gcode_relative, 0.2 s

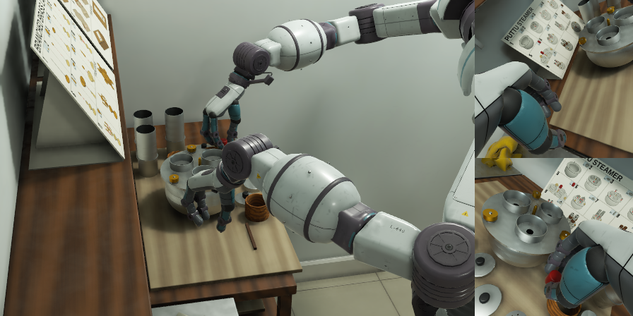R 697 -187 131, -7 10 -99, 81 58 0, 14, tips 21 41 153, 34 75 155, 9 76 154. L 660 304 205, 0 0 -100, -87 49 0, 33, tips 22 -31 153, 34 -84 155, 9 -84 154. Base. Camera 452 1608 1174, 10 -85 -52, -99 -12 1

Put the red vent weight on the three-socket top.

T1 G91 G1 X6.7 Y22.0 Z34.9 A-0.3 B0.2 C8.5 S0.0
T2 G91 G1 X0.0 Y0.0 Z0.0 A0.0 B0.0 C0.0 S32.5
